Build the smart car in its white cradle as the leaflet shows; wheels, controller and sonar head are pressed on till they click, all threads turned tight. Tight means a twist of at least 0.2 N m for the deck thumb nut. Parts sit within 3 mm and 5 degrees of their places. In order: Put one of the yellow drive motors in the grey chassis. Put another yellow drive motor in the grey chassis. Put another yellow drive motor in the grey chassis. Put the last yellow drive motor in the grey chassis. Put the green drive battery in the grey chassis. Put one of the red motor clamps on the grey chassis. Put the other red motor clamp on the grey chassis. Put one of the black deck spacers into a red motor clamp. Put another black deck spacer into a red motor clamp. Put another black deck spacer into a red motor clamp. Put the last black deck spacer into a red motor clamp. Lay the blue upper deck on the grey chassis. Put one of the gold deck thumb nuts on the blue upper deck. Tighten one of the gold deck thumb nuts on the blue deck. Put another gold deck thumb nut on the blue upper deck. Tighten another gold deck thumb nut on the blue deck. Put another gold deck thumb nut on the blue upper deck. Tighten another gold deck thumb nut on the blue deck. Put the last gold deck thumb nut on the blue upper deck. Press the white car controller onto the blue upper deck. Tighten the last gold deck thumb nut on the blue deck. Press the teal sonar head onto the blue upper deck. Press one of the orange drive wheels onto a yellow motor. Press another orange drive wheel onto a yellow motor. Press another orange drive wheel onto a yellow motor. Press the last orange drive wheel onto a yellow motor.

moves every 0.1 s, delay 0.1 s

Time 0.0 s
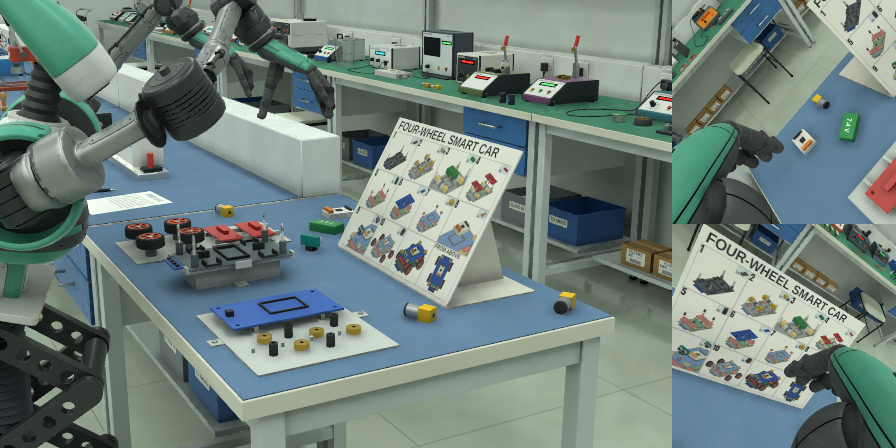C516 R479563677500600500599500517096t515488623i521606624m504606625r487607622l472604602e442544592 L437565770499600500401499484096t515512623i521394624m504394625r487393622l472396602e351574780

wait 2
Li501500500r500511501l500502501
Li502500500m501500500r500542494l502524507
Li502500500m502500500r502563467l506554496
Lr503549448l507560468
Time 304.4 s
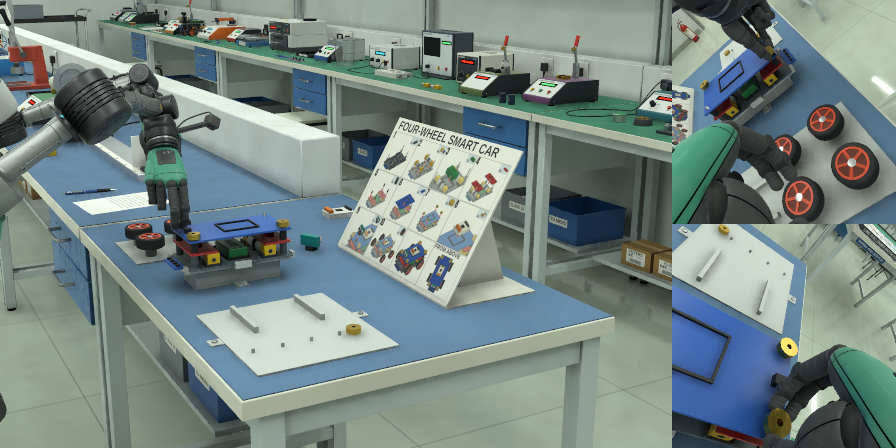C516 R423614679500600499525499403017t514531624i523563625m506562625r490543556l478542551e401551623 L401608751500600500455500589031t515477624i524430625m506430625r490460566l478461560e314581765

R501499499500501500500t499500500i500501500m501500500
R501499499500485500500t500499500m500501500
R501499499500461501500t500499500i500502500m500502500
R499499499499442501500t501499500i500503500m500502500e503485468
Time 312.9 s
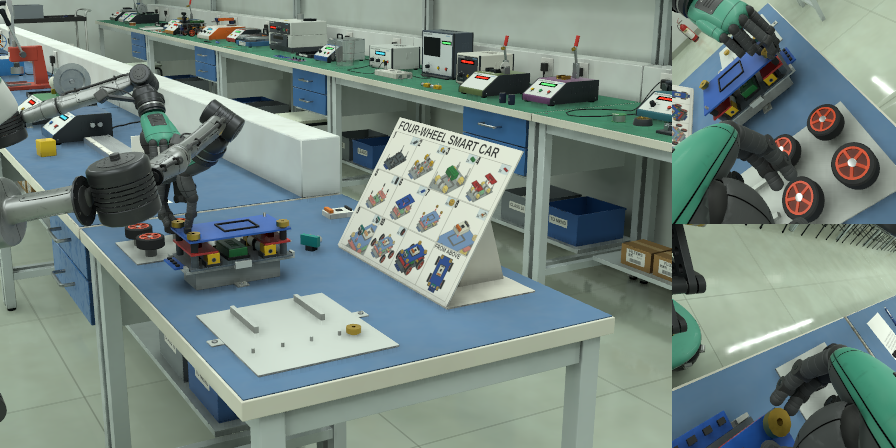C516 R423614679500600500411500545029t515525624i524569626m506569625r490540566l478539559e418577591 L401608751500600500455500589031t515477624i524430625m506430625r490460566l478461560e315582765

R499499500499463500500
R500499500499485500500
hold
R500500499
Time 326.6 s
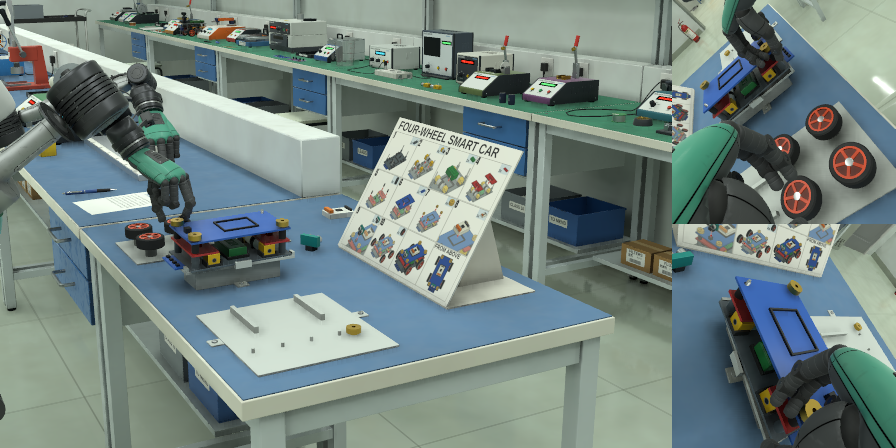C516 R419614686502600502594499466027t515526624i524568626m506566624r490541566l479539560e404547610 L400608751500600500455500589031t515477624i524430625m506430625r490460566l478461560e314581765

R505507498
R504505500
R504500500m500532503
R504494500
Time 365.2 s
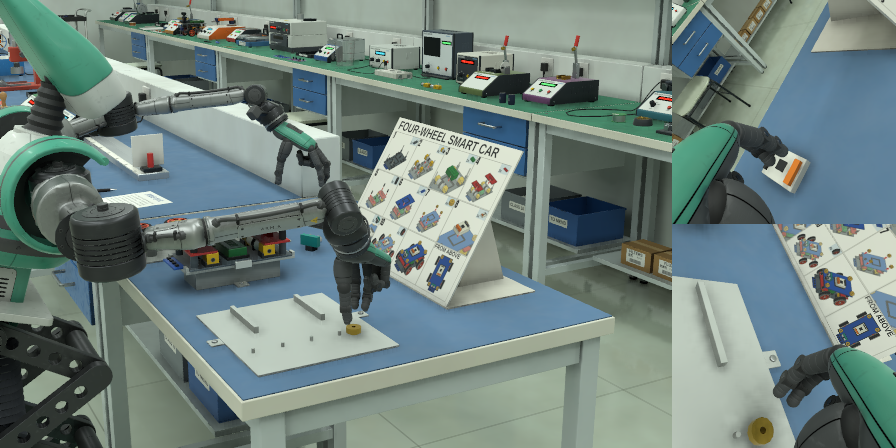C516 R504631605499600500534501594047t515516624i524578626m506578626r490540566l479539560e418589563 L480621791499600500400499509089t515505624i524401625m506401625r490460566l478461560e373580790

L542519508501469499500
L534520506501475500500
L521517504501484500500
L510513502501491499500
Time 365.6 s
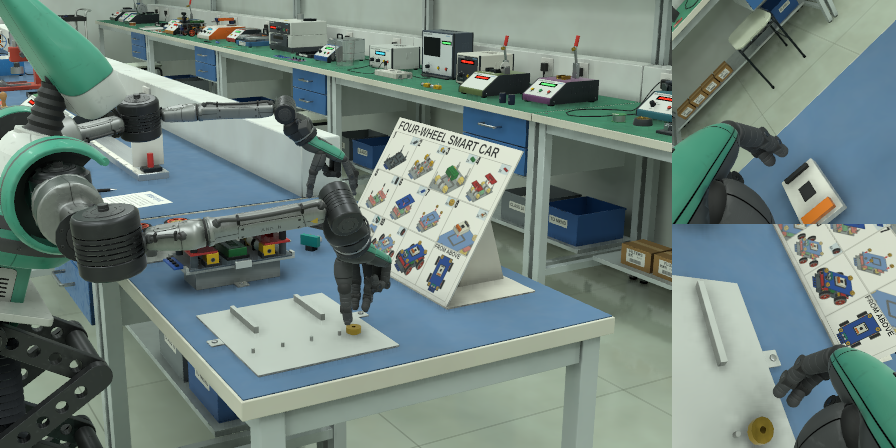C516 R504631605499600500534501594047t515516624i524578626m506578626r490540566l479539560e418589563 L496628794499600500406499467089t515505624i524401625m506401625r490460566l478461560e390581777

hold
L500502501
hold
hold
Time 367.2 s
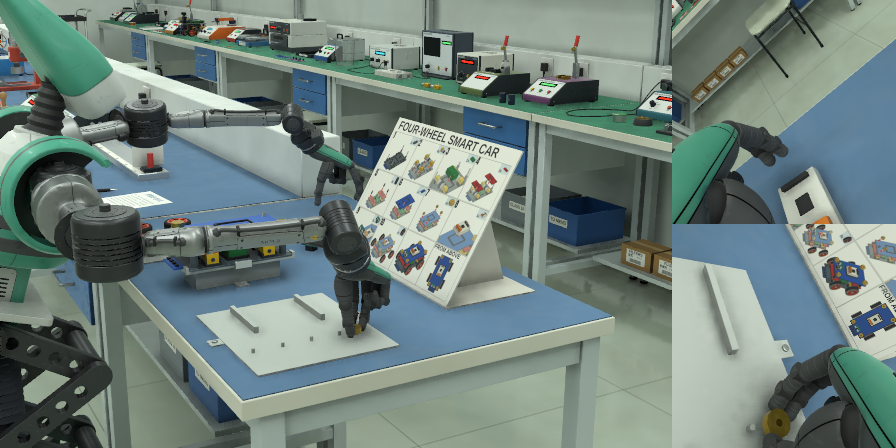C516 R503638605499600500534501594017t515531624i524563625m506562625r490540563l479539557e417589563 L499632795500600501408500460089t515505624i524401625m506401625r490460566l478461560e393583774

Rm499493498r500500497
Rt501509498i499493499m500496499r500500497l500500498
Rr500501497l500500498
R499498500t501510497l500501498
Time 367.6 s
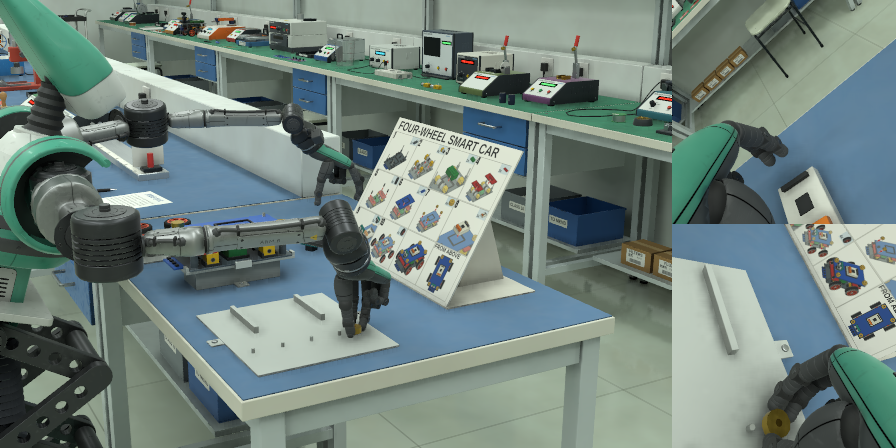C516 R503638605499600500534501594017t515531624i524563626m506562625r490540560l479539554e417589563 L499632795500600501408500460089t515505624i524401625m506401625r490460566l478461560e393583774

R500495500i499494498r500501498l500501498
R500489500
R499482501t501509497r499501498l500501498
R498475503499498500500
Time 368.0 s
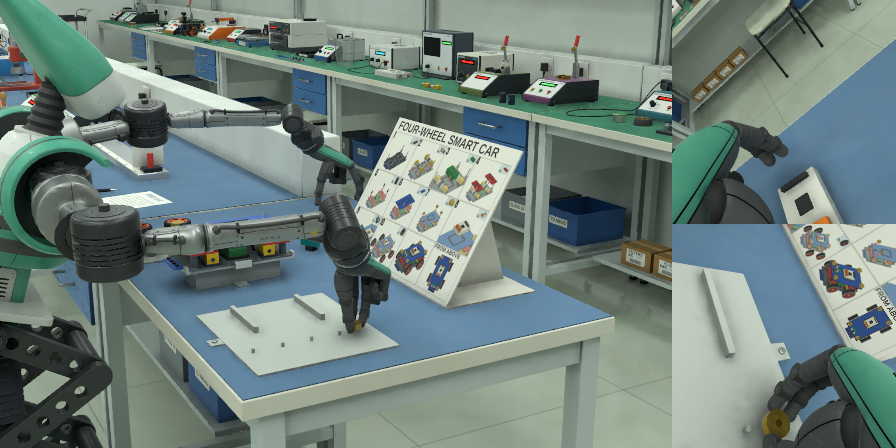C516 R503636605499600500534501594017t515530624i524563626m506562625r490541557l479541552e417589563 L499632795500600501408500460089t515505624i524401625m506401625r490460566l478461560e393583774

R496470508499495500500t501511497r500501499l500501499
R490470521500488500500
R483472535500480500500
R477477549500472500500
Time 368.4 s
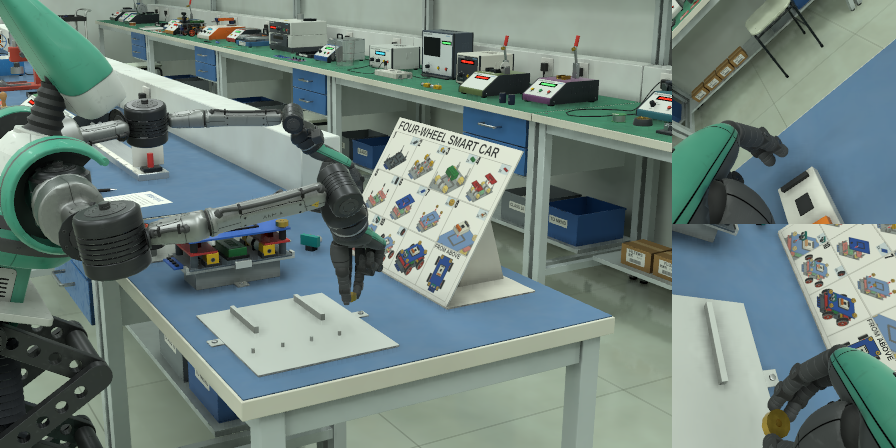C516 R501624610499600499523501597017t515530624i524563626m506562625r490542556l478542551e419588563 L499632795500600501408500460089t515505624i524401625m506401625r490460566l478461560e393583774

R474480557500467500500t502512497i498493498r499501500
R471483560500465501500t502514497m500495498
R471483560500465501500t502515495i498491497m500494497
R471483560501465501500e532491528
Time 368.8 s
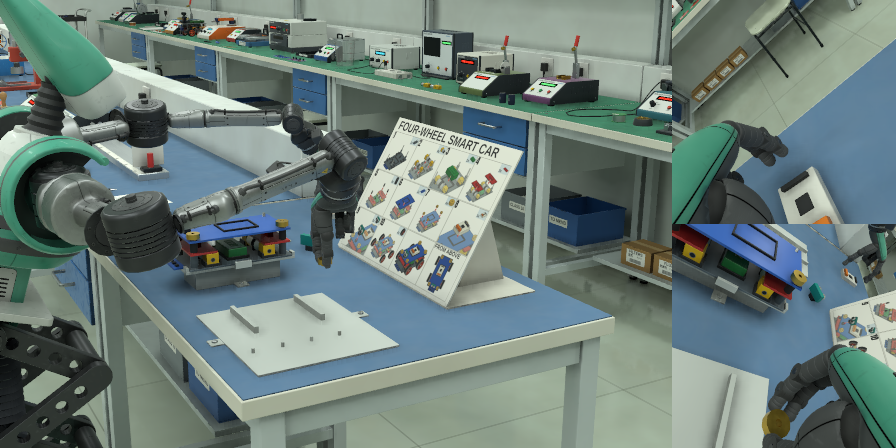C516 R491616633500600499478501598017t515531624i523563626m507562625r490543556l478542551e428587569 L499632795500600501408500460089t515505624i524401625m506401625r490460566l478461560e393583774

R472483561501464501500t502512496i499492497m499496498e533488534
R472482561500465500500t501511497i499493498m499497499 Le500497500
R471483561500465500500t502513497m500496499
R471482560501465500500t502514496i499492497m500495498
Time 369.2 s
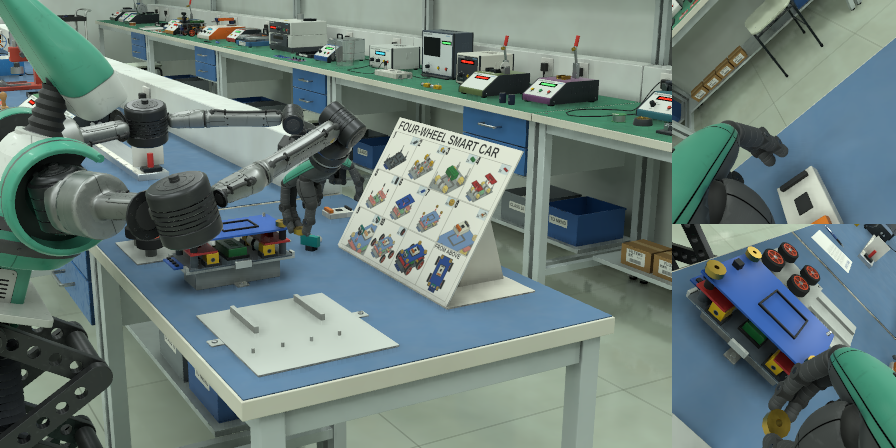C516 R480610658500600499435501576017t515531624i524563625m506562625r489543556l478542551e441583582 L499632795500600501408500460089t515505624i524401625m506401625r490460566l478461560e393583774

R471484559500465501500t502515496i499491497m500494498
R472484560500465501500
R472484559500466500500e518487568 L500500500
R474489554500469500500e510488563
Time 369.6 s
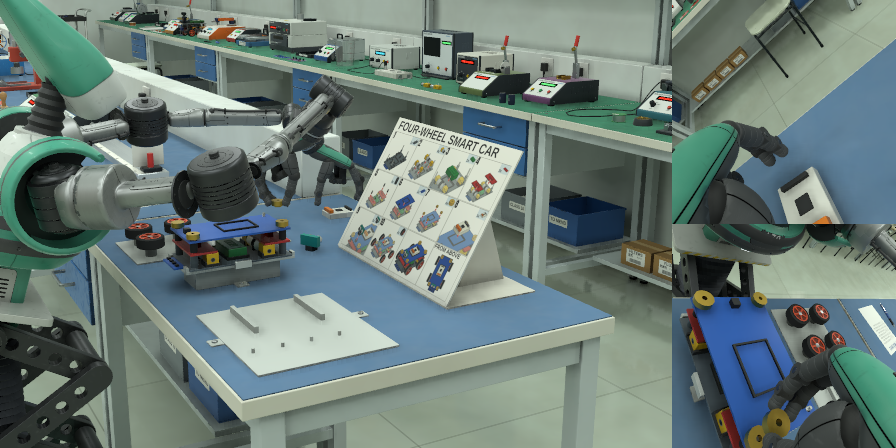C516 R469603682499600499407500536016t515531624i524563625m506562625r489543556l478542551e453579605 L499632795500600501408500460089t515505624i524401625m506401625r490460566l478461560e393582774

R478496545500474500500e505493556
R486508530501482500500e502501536
R493518516501491500500e501506515
R497520505500497500500
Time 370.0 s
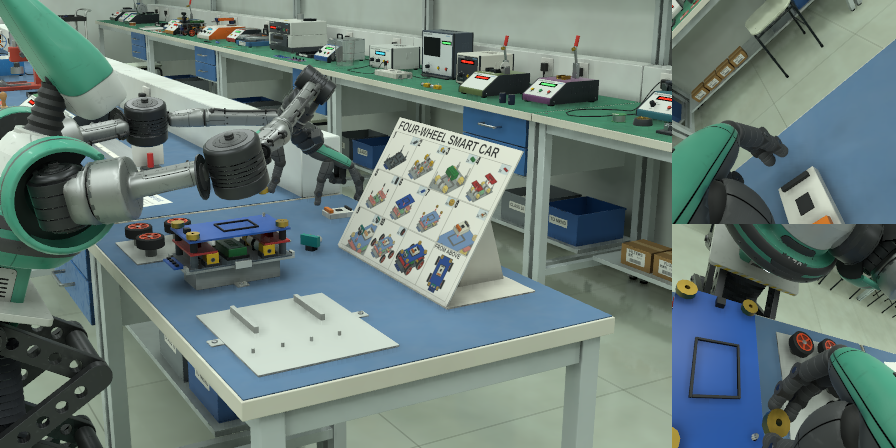C516 R462603698500600499400500504016t515531624i524563625m506562625r489543556l478542551e457576627 L499632795500600501408500460089t515505624i524401625m506401625r490460566l478461560e393582774

R499515500
R500507500
hold
hold
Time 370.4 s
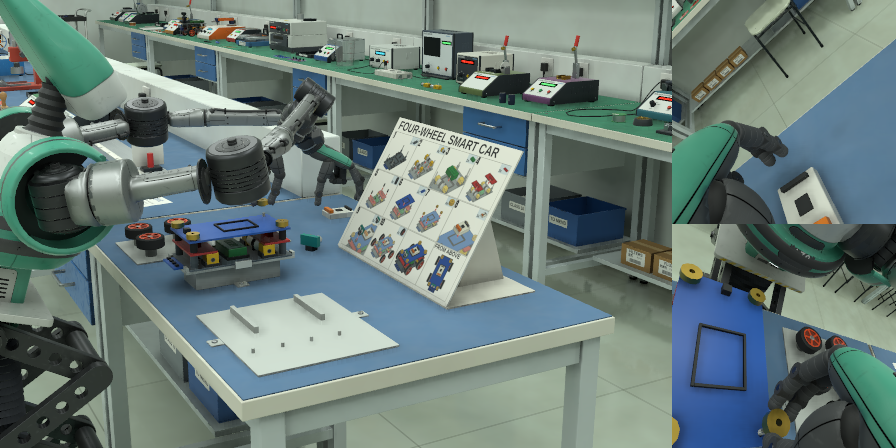C516 R461609699500600499400500503016t515531624i524563625m506562625r489543556l478542551e457578628 L499632795500600501408500460089t515505624i524401625m506401625r490460566l478461560e393582774

hold
R501501499 L499506499t500497500i500503500m500503500
R501503499501500500500 L499511499t500491500i500508500m500509500
R501505500 L499515500t500488500i500512500m500512500
R501506500 L500513500t500488500i500511500m500512500
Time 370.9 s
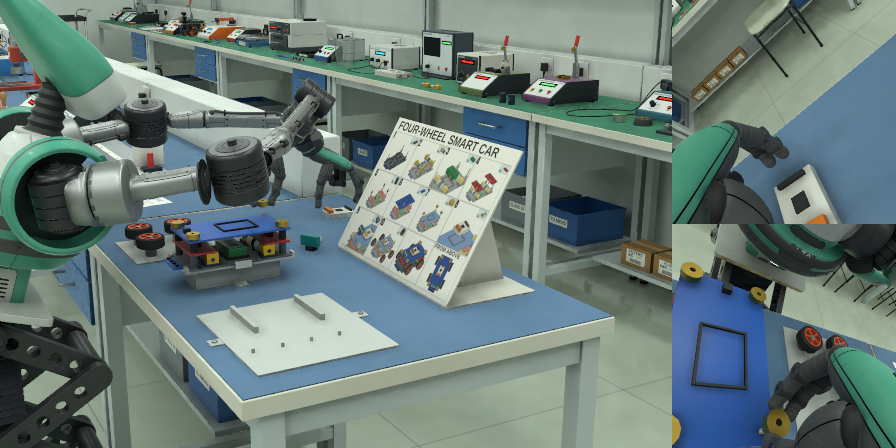C516 R462609699500600499400500503016t515531624i524563625m506562625r489543556l478542551e457579627 L499634794500600501408500460081t515501625i524405626m506405625r490460566l478461560e392583774

R501505500 L499510500t500498500i500501500m500501500
R500504500 L500506500t500492500i500503500m500504500r500500499l501500498
R500503500500500499500 Lt500501500i500504500m500501500r500500501l501500500
R500503500 L500500499t500495500i500503500m500504500r499500500l500500499
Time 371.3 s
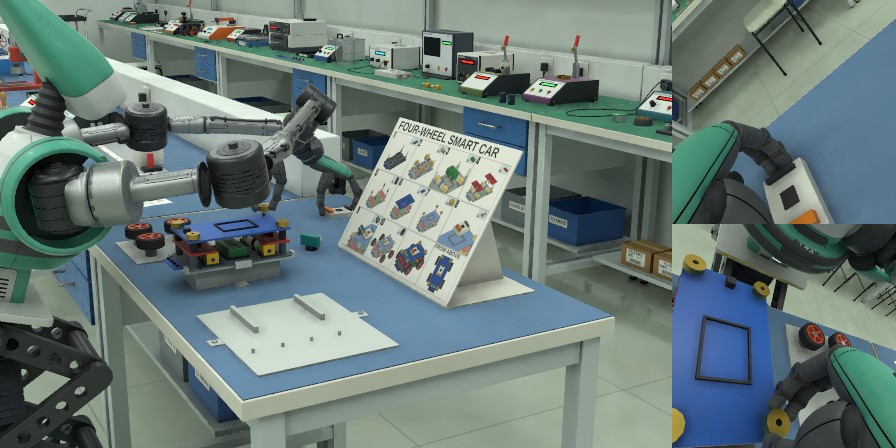C516 R462612699499600500400499503016t515531624i524563625m506562625r489543556l478542551e457580627 L499638795500600501408500460063t515492625i524413626m506414625r490460565l479461559e392585775

R500503499 Lt501488499i499504500m500506499r500500497l500500498
Lt501482499i499506500m500508499r500500497
R500501500 Li499507500r500500497l501499497
Lt501482498i500509499m500510498r500500497
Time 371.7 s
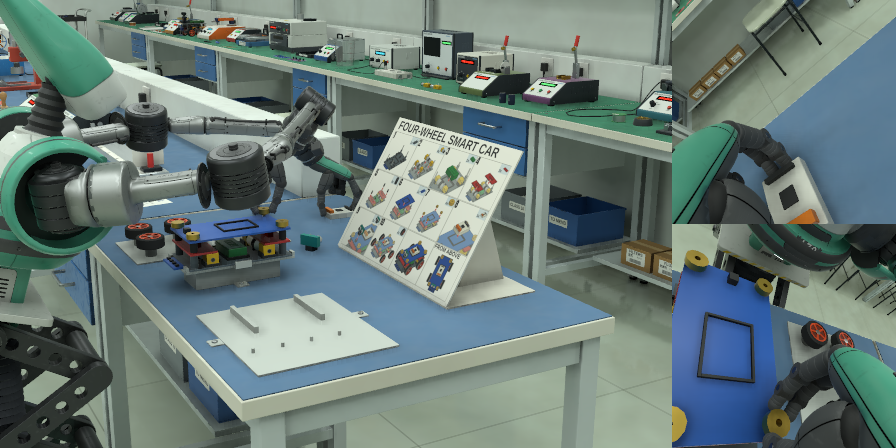C516 R462613699500600500400500503016t515531624i524563625m506562625r489543556l478542551e457580627 L499639794500600501408500460059t515490624i523415626m506415625r490460563l479461557e392585774

Li500510499l501499498
L500499500m500510499r500500497l500500498
L500494500i499509500l500500498
L500487500i499508500r500499497l500500498
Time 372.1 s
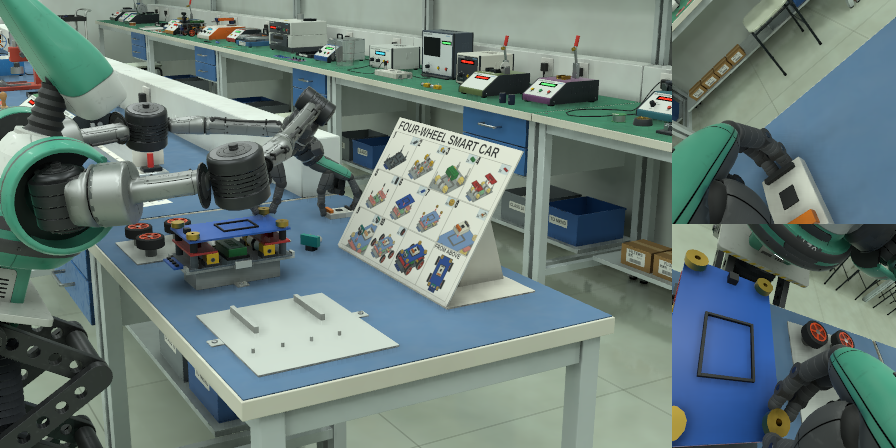C516 R462613699500600500400500503016t515531624i524563625m506562625r489543556l478542551e457580627 L499639794500600501408500460059t515490624i524416625m507416625r490460560l479460554e392585774

L500473500500499500500
Rt501513496m500495498 L499462500r500499498l500499498
L500450499500498500500e502477493
L500447500501497500500e504475489
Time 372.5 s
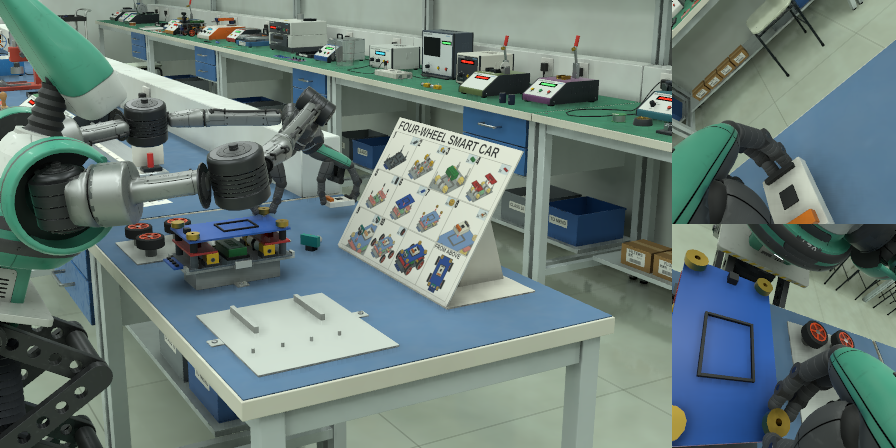C516 R462613699500600499400500503016t515531624i524563625m506562625r489543556l478542551e457580627 L499629794500600501409500459059t515490624i524416626m507416625r490459557l479459552e392581774

L500453499501496500500r499499499l500499499
L499467499500497501500
hold
L500497500500499500500
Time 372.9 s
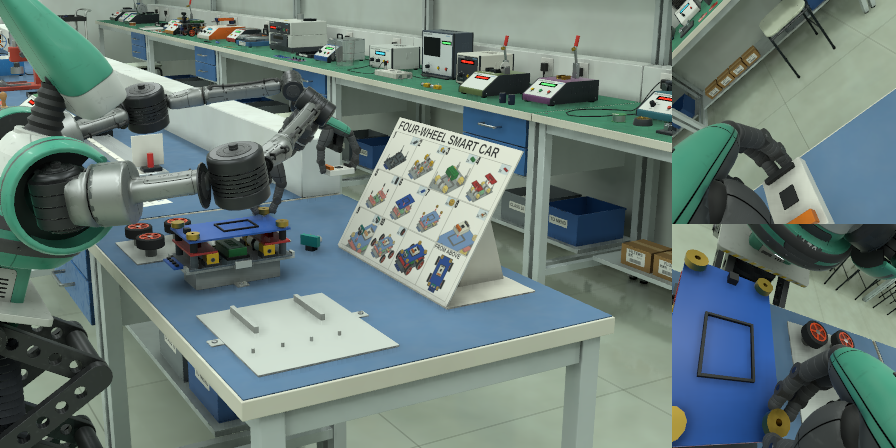C516 R462613699500600500400500503016t515531624i524563625m506562625r489543556l478542551e457580627 L499611794500600502411500455059t515490624i524416626m507416625r490458556l478458551e394573770

hold
L500501500
Rt502514495
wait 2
R500500499500524500500e499499478
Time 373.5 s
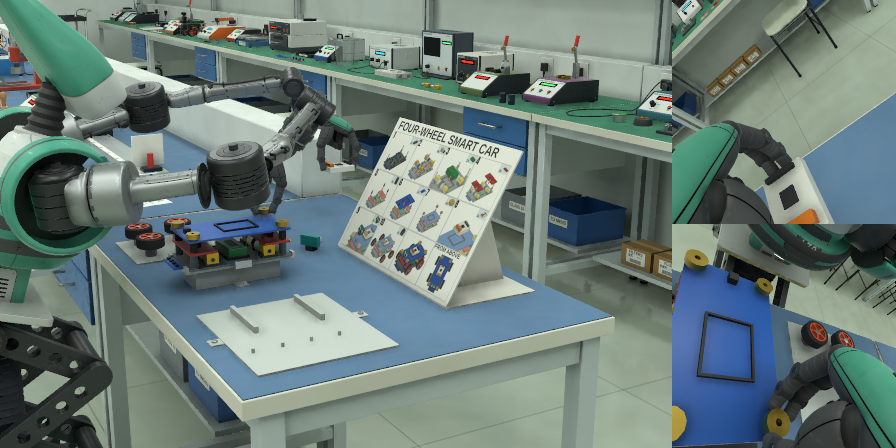C516 R462613699500600500400500503016t515531624i524563625m506562625r489543556l478542551e457580627 L499611794500600502411500454059t515490624i524416626m507416625r490458556l478458551e394573770

R500500499500549500500
R500499498500563500500e492500441
R500500498501565500500
R500500498501565500500e483495444
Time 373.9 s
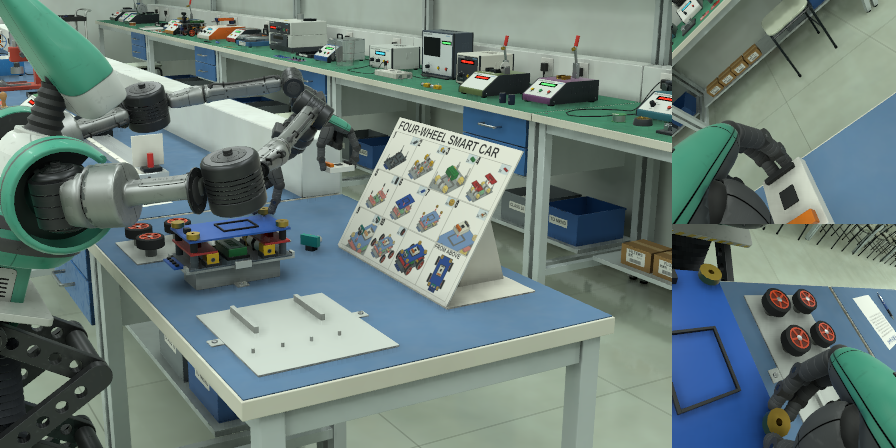C516 R462613699500600499415501553016t514531623i524563625m506562625r489543556l478542551e456580613 L499611794500600502411500454059t515490624i524416626m507416625r490458556l478458551e394573769

R500500499501564500500t503514496i498490497m500494498
R499499499501561500500
R499500499501558500500e485488474
R498500500501556500500
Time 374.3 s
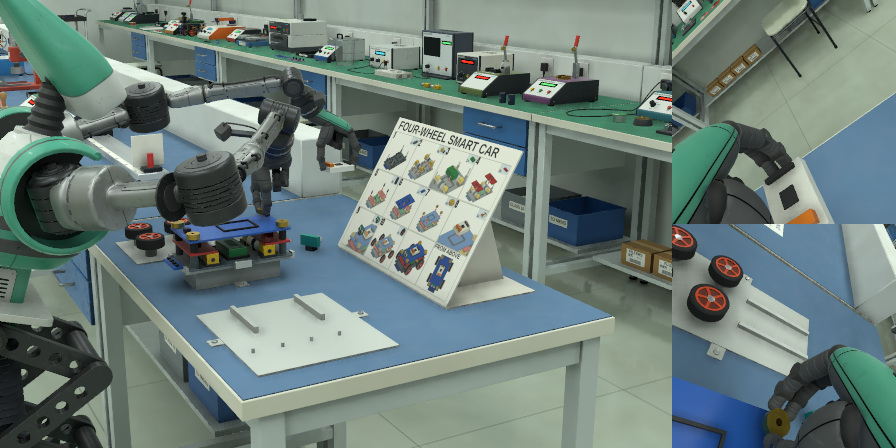C516 R462613698500600498486502599016t514531624i524563625m507562625r489543556l478542551e449578595 L499611794500600502411500454059t515490624i524416626m507416625r490458556l478458551e394573770

R498499500500556500500
R498500500500557500500e501480513
R499500500499559499500
R499500500499561499500
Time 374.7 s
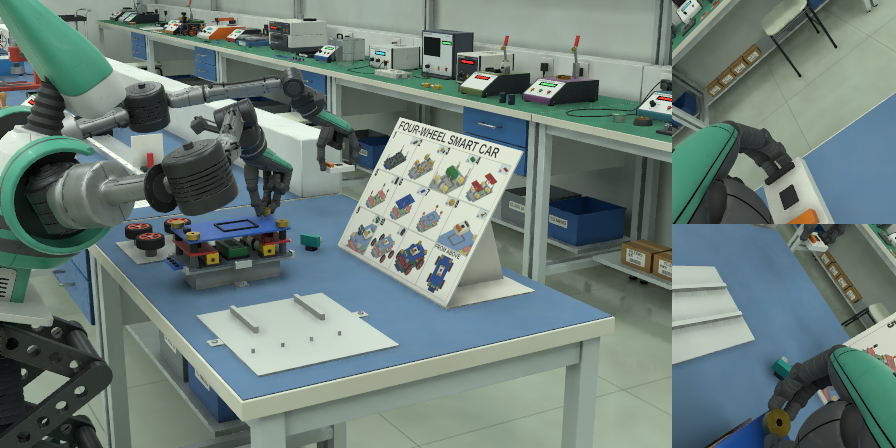C516 R462613698499600499560502580016t514531624i524563625m507562625r489543556l478542551e447572593 L499611794500600502411500454059t515490624i524416626m507416625r490458556l478458551e394573769

R499500501499563499500t504515495e509471553
R499500501499564499500
R499500501499565499500e501472563
R498500501499564500500e488461562
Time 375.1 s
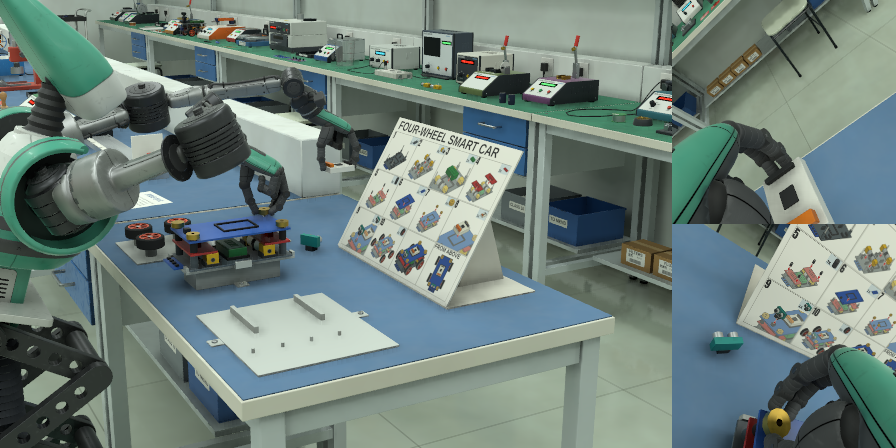C516 R462613698499600500600501508016t514531624i524563625m507562625r489543556l478542551e450561611 L499611794500600502411500454059t515490624i524416626m507416625r490458556l478458551e394573770

R499500501498564500500e478457559
R499499501498556500500e477466550
R499499501499533499500
R500499500500512500500t505515496
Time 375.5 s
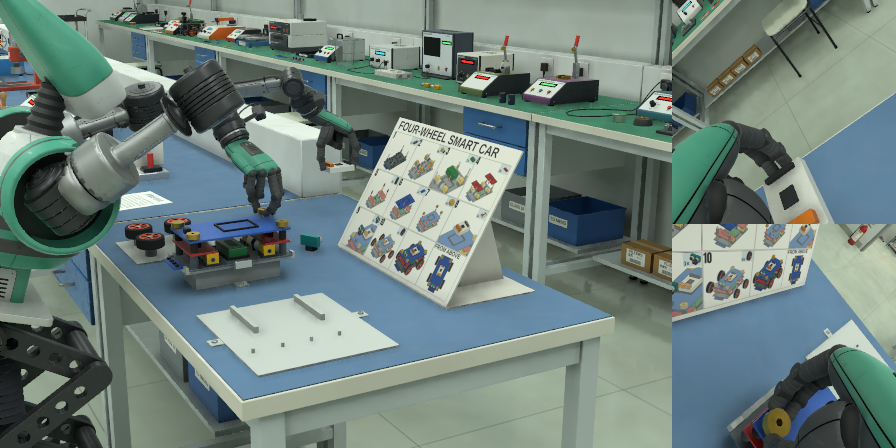C516 R462613699500600499572500430016t514531623i524563625m507562625r489543556l478542551e445547633 L499611794500600502411500454059t515490624i524416626m507416625r490458556l478458551e394573769

hold
hold
R500500500499500500500t504514496i498492498m499496498
R500500500499496500500t501506498i499497499m500498499
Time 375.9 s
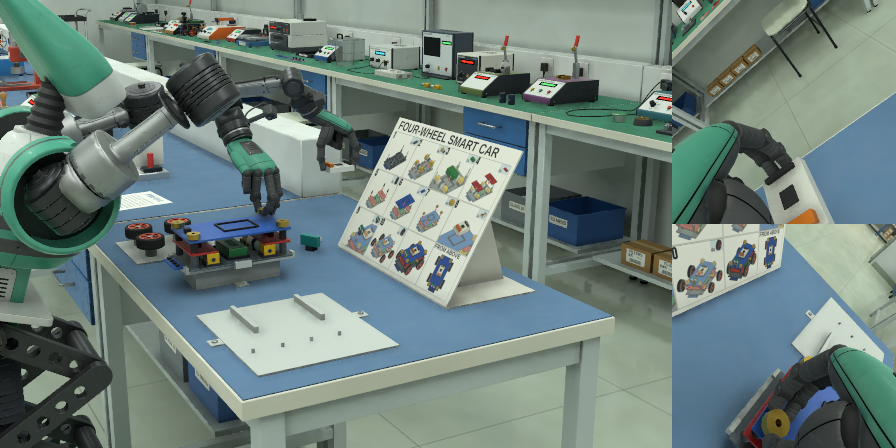C516 R462613699500600499564500423016t515531624i524563625m507562625r489543556l478542551e444546636 L499611794500600502411500454059t515490624i524416626m507416625r490458556l478458551e394573769

R500500500500476500500t499500500i501500500m500501500e499497484
R501500500500453500500t500499500i500501500
R500500499500439500500t500498500i500501500m500502500e502503448
R500500499500436500500t500498500i500502500m500502500
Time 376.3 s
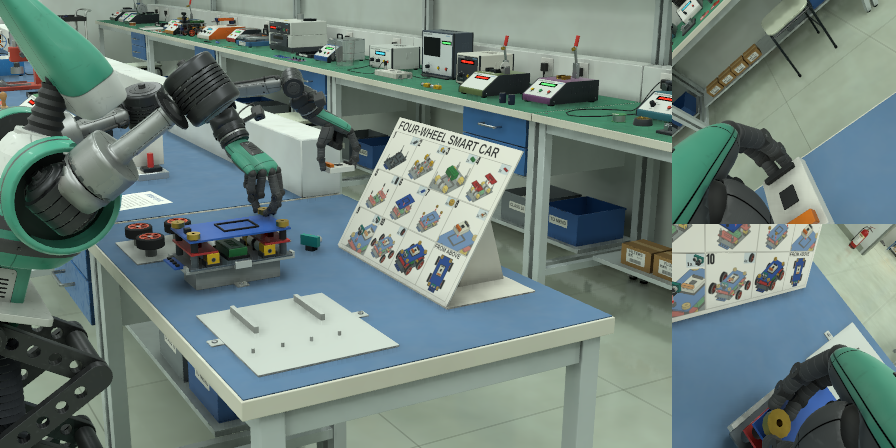C516 R462613699500600499584500446019t515529624i524564626m506563625r489543556l478542551e443546629 L499611794500600502411500454059t515490624i524416626m507416625r490458556l478458551e394573770

R499499500500436500500t499496500i500504500m500504500e503520437
R499499500500436500500
R499499499501438501500t500498500m500504500r500499502l500499501e498532444
R500500499501440501500i500501500r500500504l501497503
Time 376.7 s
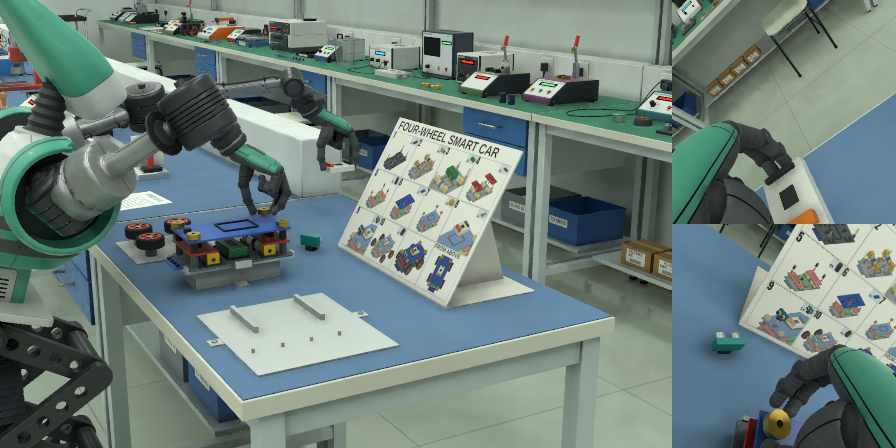C516 R462613699500600498595501531027t515525624i524567625m506567625r489543556l478542551e444553606 L499611794500600502411500454059t515490624i524416626m507416625r490458556l478458551e394573770

R500500499501444500500i500501500r500499503l500499504
R501500499501447500500r501497504l500499503
R501500500501448501500r501498504l500501504
R501499500500447501500r500499504l501499504e513531504
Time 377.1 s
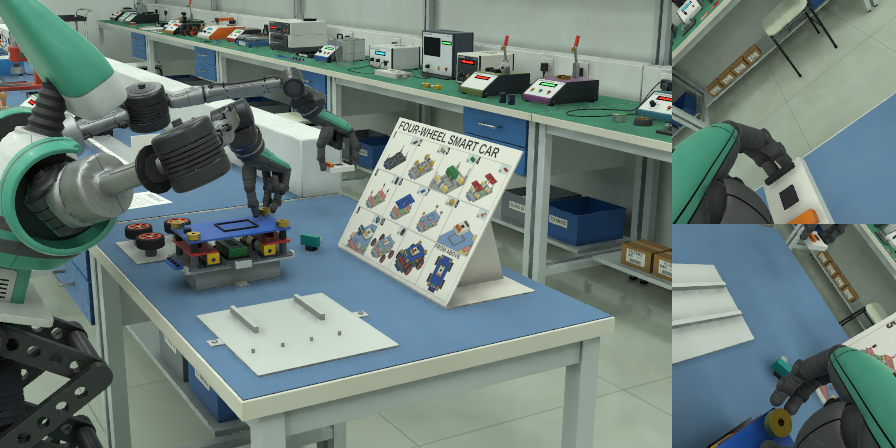C516 R462613698501600498544502590029t515525624i524569625m506569625r490541560l478540555e444566592 L499611794500600502411500454059t515490624i524416626m507416625r490458556l478458551e394573770

R501500500500445501500l501499504e518536516
R501501499500441501500r500500502
R500500500500438501500r500500502
R499499501500436501500e518505549
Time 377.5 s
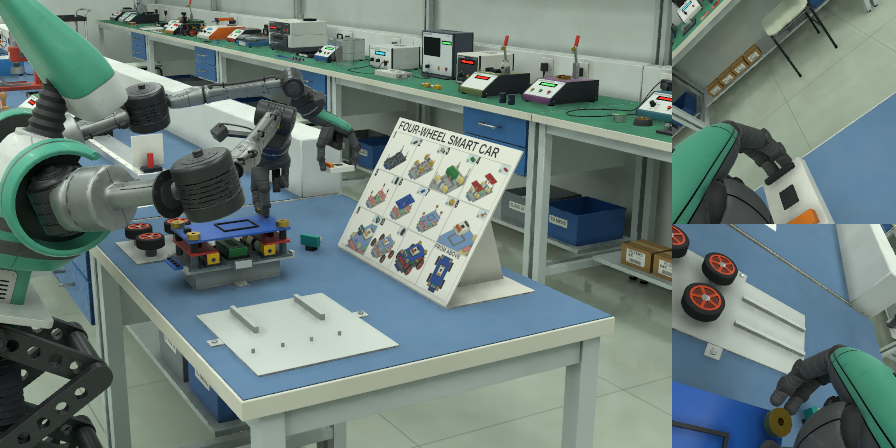C516 R462614698501600498470502595029t515525624i524569625m506569625r490540565l479539559e450578597 L499611794500600502411500454059t515490624i524416626m507416625r490458556l478458551e394574770

R499499501500435501500
R499499501500435501500e511497560
R499501501499439501500
R499499501499460500500e502494538
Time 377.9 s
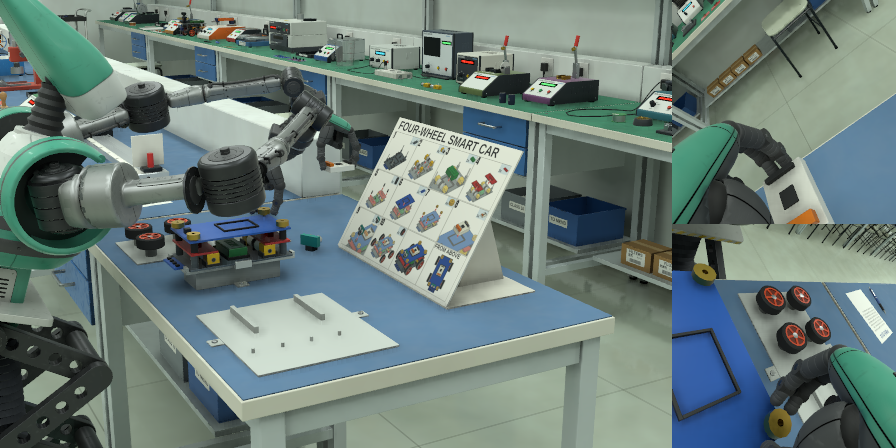C516 R462613698500600500407500537030t515525624i524569625m506569625r490540566l479539560e456579617 L499611794500600502411501454059t515490624i524416626m507416625r490458556l478458551e394573770

R499500500499483500500
hold
hold
hold
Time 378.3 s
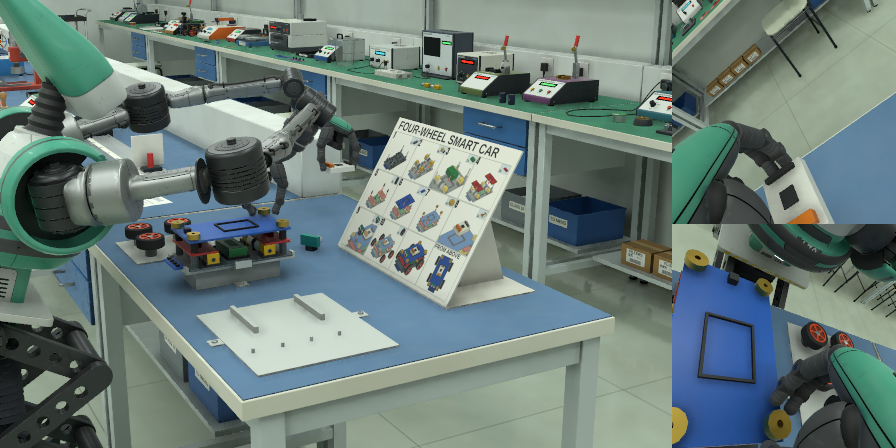C516 R462613698499600500400499502030t515525624i524569625m506569625r490540566l479539560e457578626 L499611794500600502411500454059t515490624i524416626m507416625r490458556l478458551e394573770

R500499500t500504500i500495500m500495500
R500499500499501500500
Rt500504500i500494500m500495500
Rt500504500m500496500
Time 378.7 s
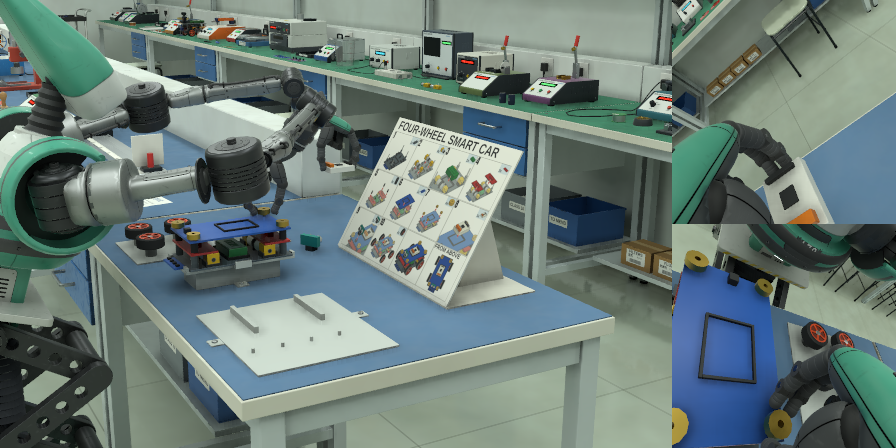C516 R462613698499600499400499503023t515527624i524565626m506566625r490540566l479539560e457578626 L499611794500600502411500454059t515490624i524416626m507416625r490458556l478458551e394573770

Rt500499500i500499500m500499500
R500499500500504499500t501506499i499497499m500497499r500500499l500501499
R500500500500524499500t501512496i499494498m500494497r500500497l501500497
R500500499500547499500t501517495i499492497m499492496l501500497e496500456
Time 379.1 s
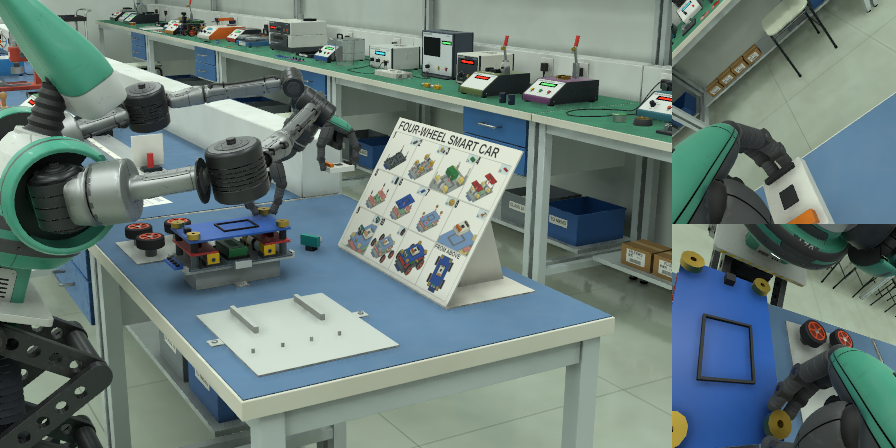C516 R462613699500600499400500508019t515529624i524563625m506563625r490540565l479539559e457578626 L499611794500600502411500454059t515490624i524416626m507416625r490458556l478458551e394573770

R500500499501561500500r500500497l501500497
R499499499501564500500i498491498m499491497r500500497l501500497e486495441
R499499500501564500500t502515496i498492498m500491497r500500497
R500499500501563500500r500500497l500500498 Lt500483498i500508500m499510498r500499500
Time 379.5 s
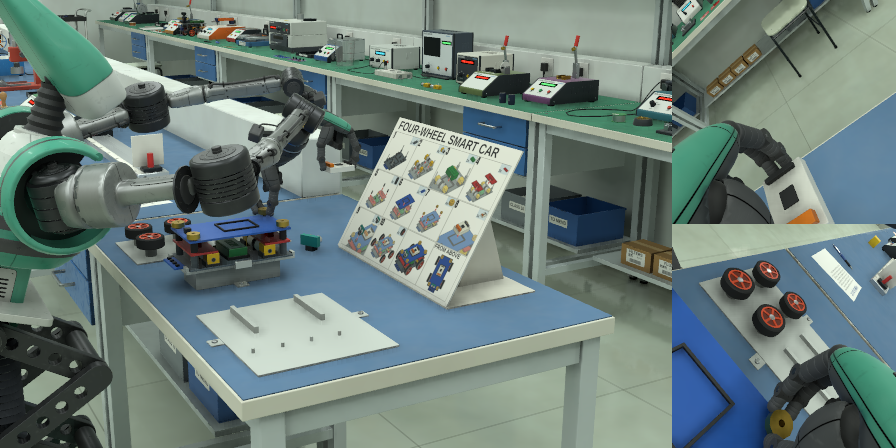C516 R462613698500600498437502578016t514531624i524561625m506563625r490540561l479539555e454578607 L499611794500600502411500454059t515490624i524416626m507416625r490458556l478458551e394573769

R500499500501560500500r500501497l500500498e483490465
R500499500501556500500
R500500500500554499500r500501498l500501498
R499500500500554499500t502514496i499493498m500492497e494482498
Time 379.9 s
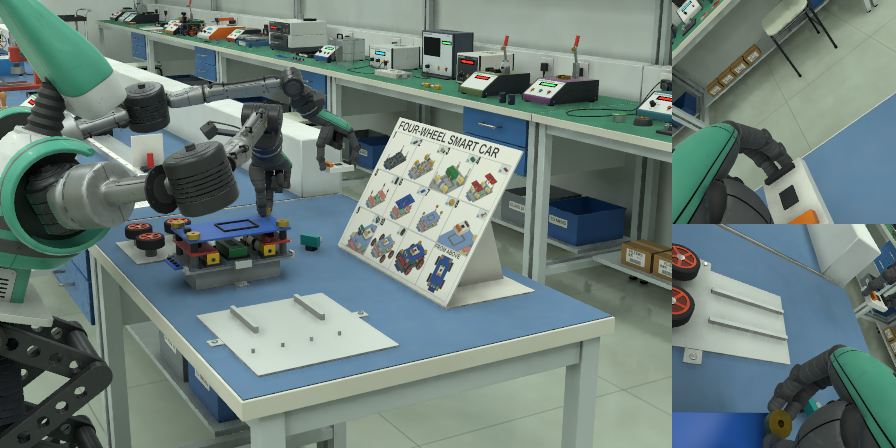C516 R462613698500600498514502599017t515531624i524561625m506563625r491540558l479539553e447574593 L499611794500600502411500454059t515490624i524416626m506416625r490457556l478458551e394573770

R499500500500555500500t502513496r499501499
R500499500500557500500t502512496i499494498m500493497l500501499
R500500500500560500500t503512497r499501499e506471537
R500500501500563499500t503511497r500502499l500501499
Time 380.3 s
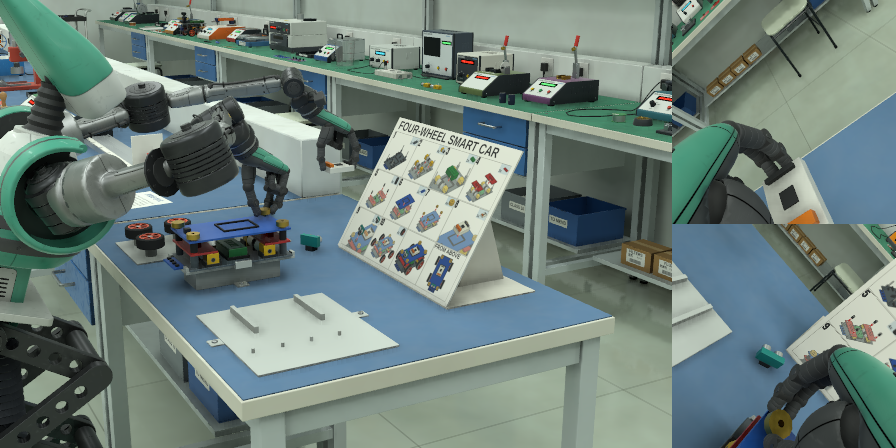C516 R462613698499600499579501562017t514531624i524561625m507563625r490541557l478541551e446567595 L499611794500600502411500454059t515490624i524416626m506416625r490457556l478458551e394573769

R500499500500564499500t503513496m499492497e504470559
R500499500499565500500t502514496i499493498l500501500
R499500500499565500500t502515496m499492497e496477563
R499500500499564500500t502516495e487473560
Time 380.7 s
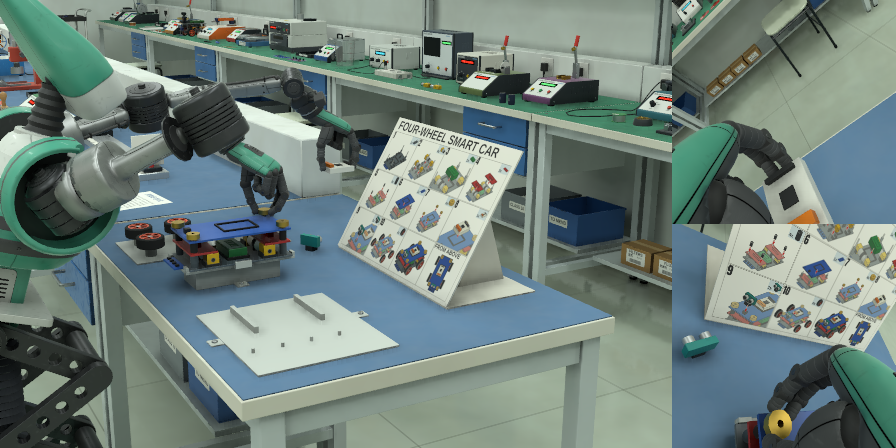C516 R462613699500600499598500478017t515530624i524561625m506563625r490543556l478542551e448556616 L499611794500600502411500454059t515490624i524416626m506416625r490457556l478458551e394573770

R499499500499558500500e483475549
R499499500499537500500t502514496
R499499500500515500500
hold
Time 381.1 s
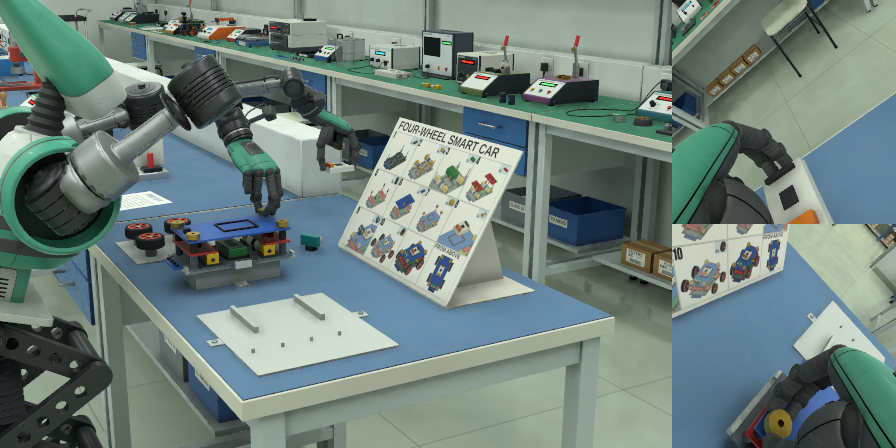C516 R462613699500600498564499423016t515531624i524561625m506563625r490543556l478542551e444547635 L499611794500600502411500454059t515490624i524416626m506416625r490457556l478458551e394573770

Rt502508498i498495499m500495498
Ri499496499
Rt501504499i500498499m500498499
R500500500500500500500t499500500i501500500m499500500
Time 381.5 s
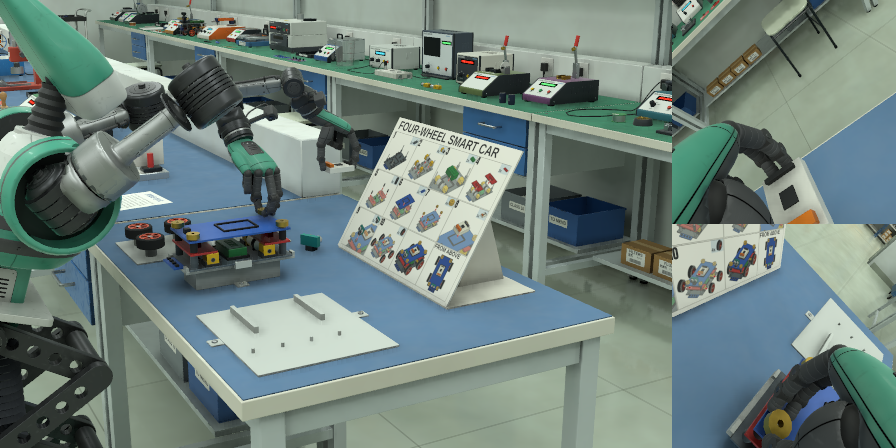C516 R462613699500600499564499423018t515530624i525562626m506563625r490543556l478542551e444547636 L499611794500600502411500454059t515490624i524416626m506416625r490457556l478458551e394573770

Rt500499500i500501500m500501500
Rt500499500i500501500m500501500
R499499499500485500500t500498500i500502500m500502500
R499500499500461500500t500497500i500503500m500503500e501498471
R499499499500443500500t500496500i499506500m500504500r500499502l500499501
R499499499500436500500t500498500r500498506l501498505e503508444
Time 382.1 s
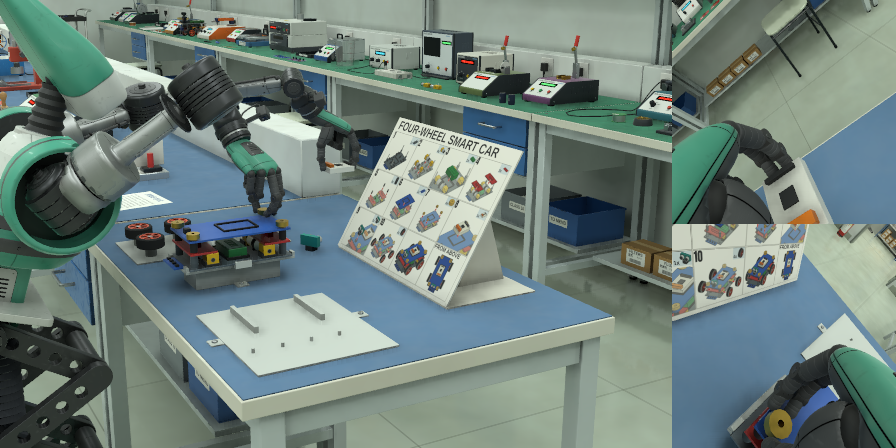C516 R462613699500600499580499439023t515527624i525564626m506566625r490543556l478542551e444547631 L499611795500600502411500454059t515490624i524416626m506416625r490457556l478458551e394573770

R500499499500436500500r500499504l500498504
R499500499501436500500l501499505e501526436
R499500499501437500500r500500502l501499504
R500499499501439500500l501499504e496533449
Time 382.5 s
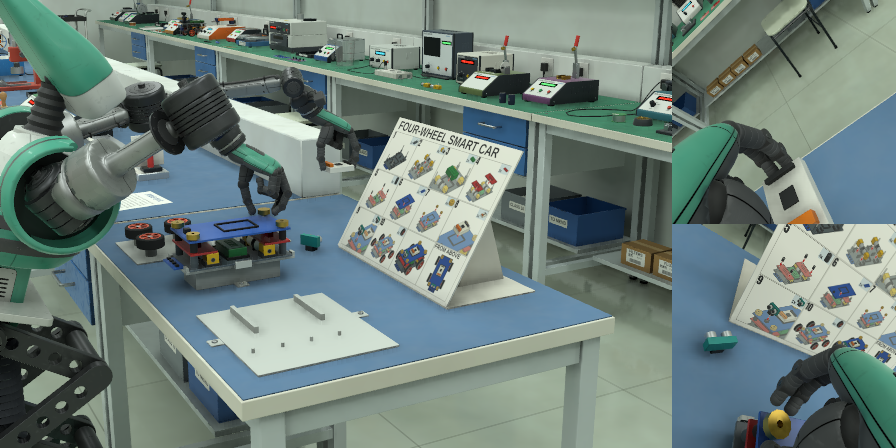C516 R462613698500600498597501523029t515525624i524569626m506569625r490541561l478540556e445553608 L499611794500600502411500454059t515490624i524416626m506416625r490457556l478458551e394573769

R501499499500443500500r500500502l500500502
R500500500500446501500r500500502l500500501
R500500500501448501500r500500502
R501500500501448501500
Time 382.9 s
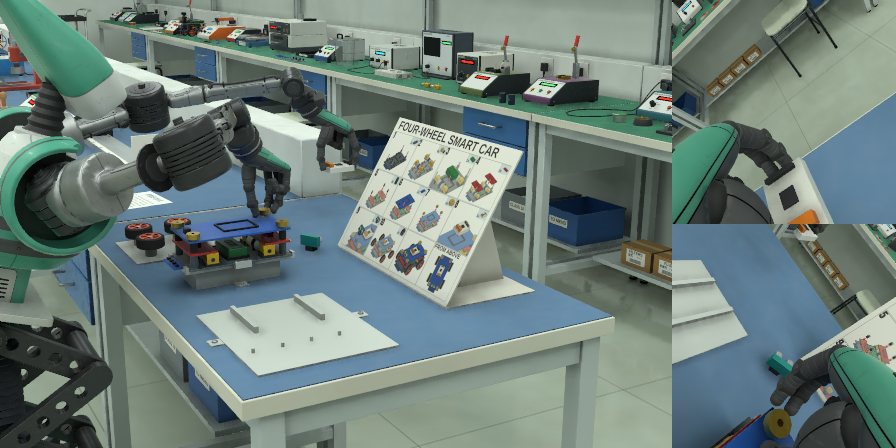C516 R462613698501600497551502586029t515525624i524569626m506569625r490541563l478539559e444565593 L499611794500600502411500454059t515490624i524416626m506416625r490457556l478458551e394573770

R502500499501448501500r500499501e513525508
R501500500500445501500r500499501
R501500500500440501500r500499501
R500499501500436501500e519508544
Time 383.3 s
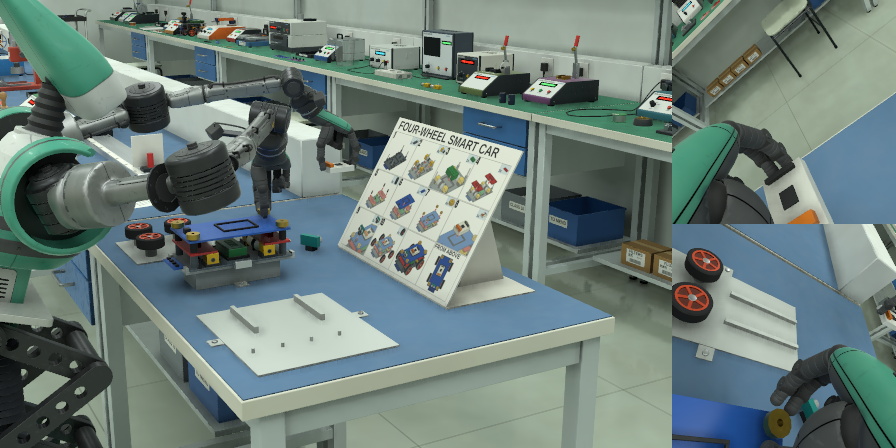C516 R462614698500600498481502598029t515525624i524569626m506569625r490540565l479539559e448574595 L499611794500600502411501454059t515490624i524416626m506416625r490457556l478458551e394573770

R500500501500435501500
R499500501500436500500
R500500500500436500500e510501560
R500499500499449500500
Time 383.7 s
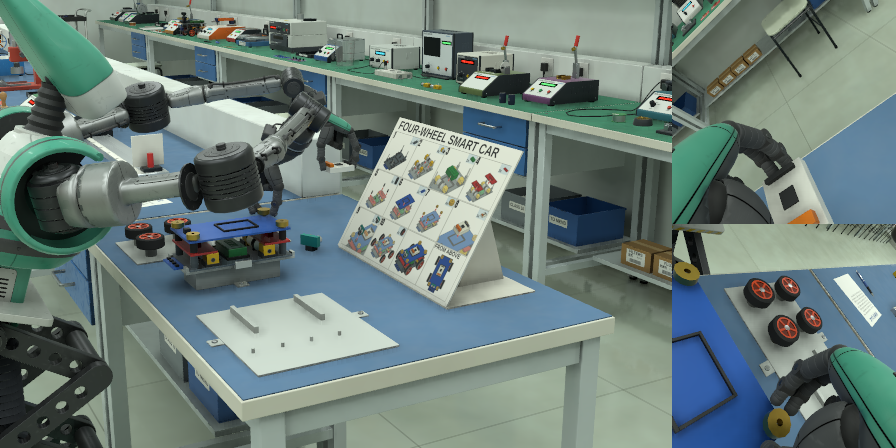C516 R462613698500600500412500547029t515525624i524569626m506569625r490540566l479539559e456578614 L499611794500600502411501454059t515490624i524416626m506416625r490457556l478458551e394573770

R500499500499472500500
hold
R500500499499499500500
hold
